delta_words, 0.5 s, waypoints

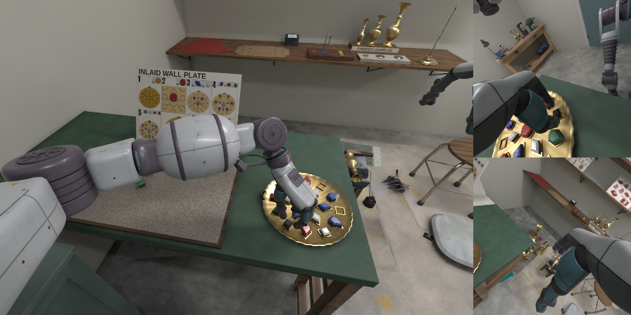R 552 293 500, 0 100 0, -11 0 99, 119, tips 21 -13 152, 30 130 154, 6 130 155. L 150 534 337, 3 100 -4, -74 5 67, 11, tips 21 -36 153, 23 -80 155, 9 -54 91. Base. Camera 1433, 0 67 74, 100 0 0

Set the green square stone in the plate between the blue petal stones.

R right 0t500500500 L left 72 up 36 away 23 ccw 12 open 5t500504500i499497500m500500502
